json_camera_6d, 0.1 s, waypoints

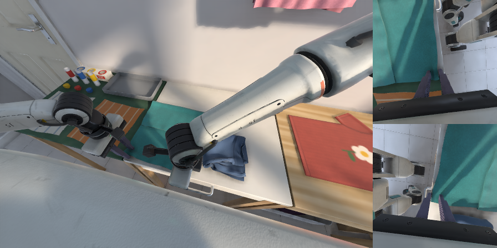R -2 175 451, 1 54 84, 25 -82 52, 25. L -232 111 496, 9 56 82, -25 81 -53, 26. Base. Head 14 54. Camera 1284, 0 -58 -81
{"right": {"position": [-0.002, 0.175, 0.451], "rotation": [-0.969, -0.202, 0.145, 0.248, -0.817, 0.520], "gripper": 0.025}, "left": {"position": [-0.232, 0.111, 0.496], "rotation": [0.965, 0.158, -0.209, -0.248, 0.812, -0.529], "gripper": 0.026}, "base": [0.000, 0.000, 0.000], "head": [0.248, 0.948]}

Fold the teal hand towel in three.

{"right": {"position": [-0.002, 0.175, 0.451], "rotation": [-0.966, -0.212, 0.147, 0.258, -0.810, 0.527], "gripper": 0.024}, "left": {"position": [-0.232, 0.113, 0.496], "rotation": [0.967, 0.149, -0.207, -0.240, 0.806, -0.541], "gripper": 0.026}, "base": [0.001, 0.000, 0.000], "head": [0.246, 0.942]}
